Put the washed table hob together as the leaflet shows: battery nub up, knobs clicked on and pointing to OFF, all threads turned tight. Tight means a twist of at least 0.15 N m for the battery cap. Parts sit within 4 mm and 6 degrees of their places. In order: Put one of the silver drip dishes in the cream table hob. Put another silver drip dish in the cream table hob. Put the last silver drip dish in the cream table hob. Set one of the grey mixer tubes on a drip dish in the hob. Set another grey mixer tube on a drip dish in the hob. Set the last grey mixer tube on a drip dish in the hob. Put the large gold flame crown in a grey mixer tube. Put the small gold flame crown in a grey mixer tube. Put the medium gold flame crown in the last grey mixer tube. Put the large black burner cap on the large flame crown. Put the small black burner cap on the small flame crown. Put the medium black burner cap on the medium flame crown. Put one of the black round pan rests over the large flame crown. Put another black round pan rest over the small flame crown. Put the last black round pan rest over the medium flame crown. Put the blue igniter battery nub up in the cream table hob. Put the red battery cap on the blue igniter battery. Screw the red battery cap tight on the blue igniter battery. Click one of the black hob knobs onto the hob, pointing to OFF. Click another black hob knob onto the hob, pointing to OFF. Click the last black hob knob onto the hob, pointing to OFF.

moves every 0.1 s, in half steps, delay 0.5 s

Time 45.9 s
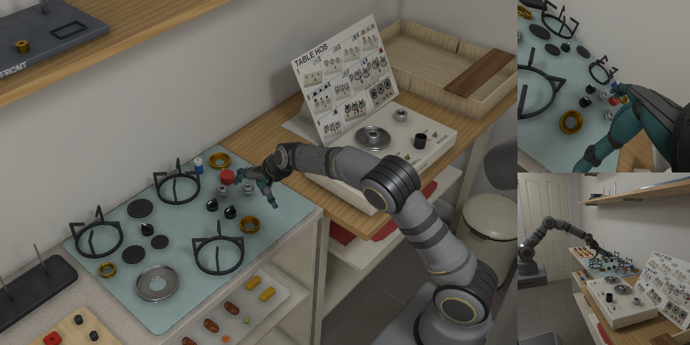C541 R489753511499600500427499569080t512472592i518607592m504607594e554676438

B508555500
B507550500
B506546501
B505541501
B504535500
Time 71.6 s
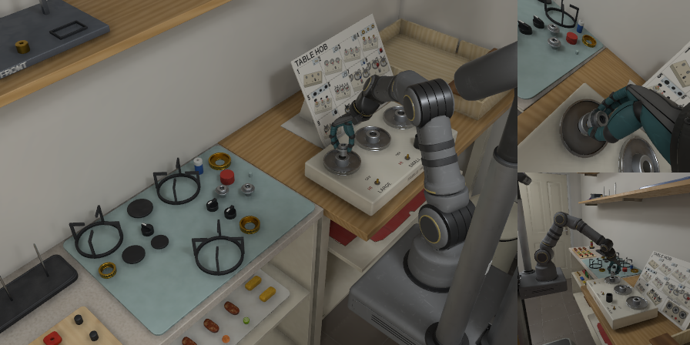C541 R554755564504597474430521568031t512516605i518559605m503560605e584668493

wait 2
R499504503
R498508505
R499508507
R499508507
R498506505
R499506503
R499504503
hold
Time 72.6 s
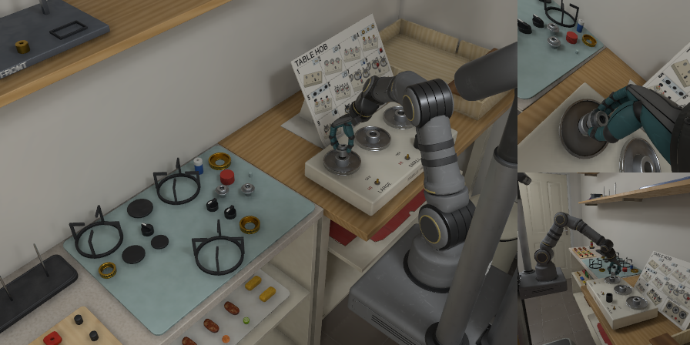C541 R553756565504597474430521568031t512516605i518559605m503560605e584668494

hold
R500500500
hold
hold
R500502500
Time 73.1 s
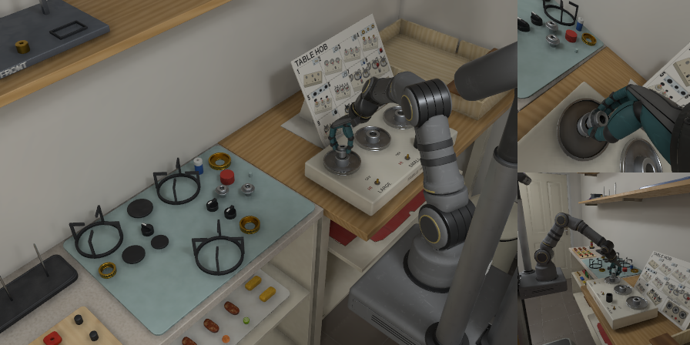C541 R553757566504597474430521568031t512516605i518559605m503560605e583669495

R500504500504500500500
R500504496517500503500
R502504490530500505500
R502506486539500505500t502518496i499490498
R503510487539500505500
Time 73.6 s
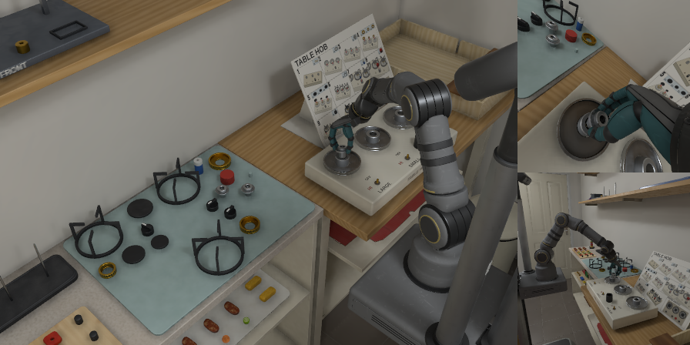C541 R553757566504597474430521568031t512516605i518559605m503560605e583669495

R502512490528500502500
R503514496
R500514500
R500512500
hold
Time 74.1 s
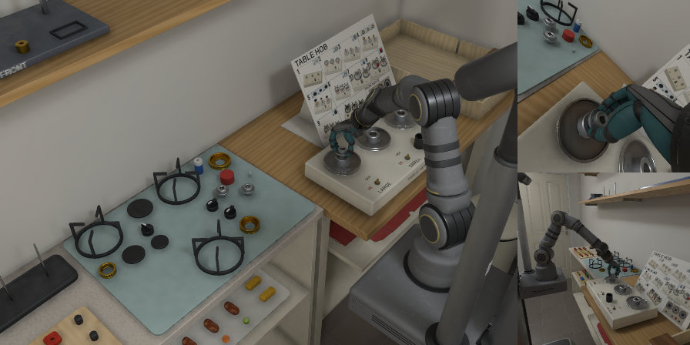C541 R553759564500600495429504570031t513515604i517559605m503559605e588665489

hold
R500502500
hold
hold
Rt501509499i500495499m500497499
